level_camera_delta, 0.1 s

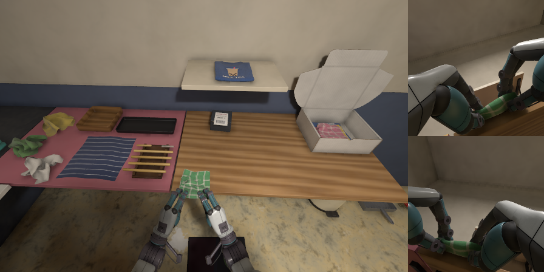R -6 710 390, -48 5 88, -2 -100 5, 8, tips 22 42 153, 30 70 155, 6 71 154. L -89 711 396, 39 6 92, -3 100 -5, 0, tips 21 -43 154, 30 -64 155, 6 -64 155. Base. Head 0 43. Camera 1504, 0 68 73, 100 0 0

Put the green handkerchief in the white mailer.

R500500500500500500492t500504500i500495500m500495500 L500500500500500500499t501485495i499510497m501502498 B500500500 E499500
